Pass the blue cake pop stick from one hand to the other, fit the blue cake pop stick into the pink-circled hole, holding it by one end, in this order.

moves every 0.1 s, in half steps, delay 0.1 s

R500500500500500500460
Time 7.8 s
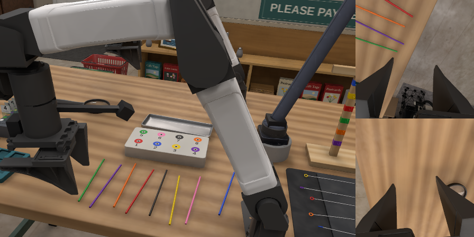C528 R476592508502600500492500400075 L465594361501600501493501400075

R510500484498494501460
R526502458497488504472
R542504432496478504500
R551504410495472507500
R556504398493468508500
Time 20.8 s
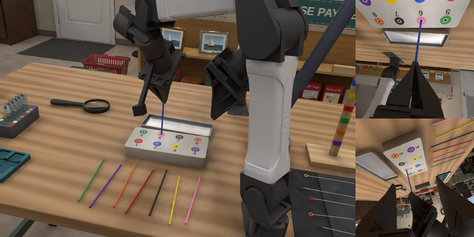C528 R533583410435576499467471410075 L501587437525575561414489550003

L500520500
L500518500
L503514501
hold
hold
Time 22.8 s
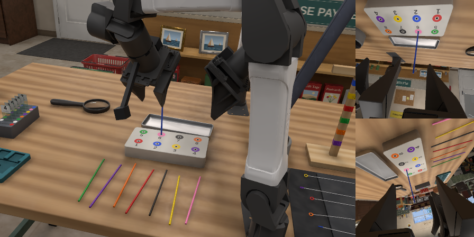C528 R533583410435576499467471410075 L493581420525576561414488549050

hold
hold
hold
hold
hold
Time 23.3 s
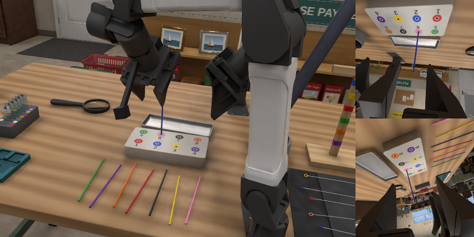C528 R533583410435576499467471410075 L493580420525576561414488549050

hold
hold
hold
hold
hold
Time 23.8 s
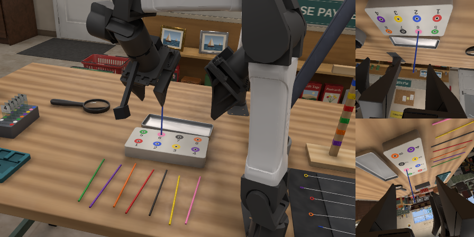C528 R533583410435576499467471410075 L493580420525576561414488549050

done
